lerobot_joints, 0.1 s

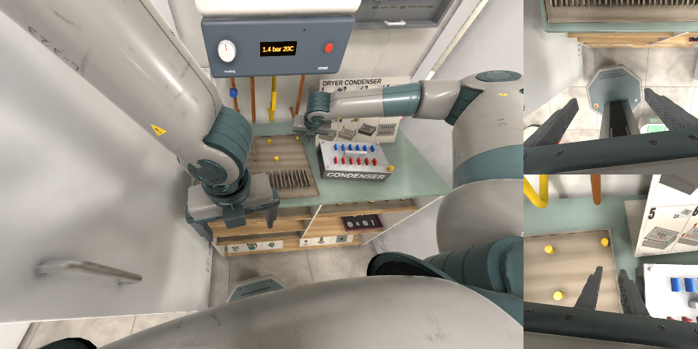R joints 92 52 -107 112 -124 74 -88, 662 -338 106, 43 -19 -89, -39 -92 0, 32. L joints 147 -5 -122 142 -60 29 -69, 280 -2 233, 0 0 -100, 0 -100 0, 128. Torso joints 755. Camera 128 -19 632, 59 -13 -80, -22 -97 0
{"right_j1.pos": 91.6, "right_j2.pos": 51.5, "right_j3.pos": -107.2, "right_j4.pos": 111.7, "right_j5.pos": -124.1, "right_j6.pos": 73.9, "right_j7.pos": -88.5, "right_grip.pos": 25, "left_j1.pos": 147.3, "left_j2.pos": -4.8, "left_j3.pos": -121.8, "left_j4.pos": 142.0, "left_j5.pos": -60.0, "left_j6.pos": 29.3, "left_j7.pos": -68.8, "left_grip.pos": 100, "t1.pos": 755.0}

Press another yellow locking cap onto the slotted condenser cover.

{"right_j1.pos": 89.2, "right_j2.pos": 43.0, "right_j3.pos": -106.6, "right_j4.pos": 104.4, "right_j5.pos": -125.5, "right_j6.pos": 69.2, "right_j7.pos": -93.7, "right_grip.pos": 25, "left_j1.pos": 147.3, "left_j2.pos": -4.8, "left_j3.pos": -121.8, "left_j4.pos": 142.0, "left_j5.pos": -60.0, "left_j6.pos": 29.3, "left_j7.pos": -68.9, "left_grip.pos": 100, "t1.pos": 755.0}
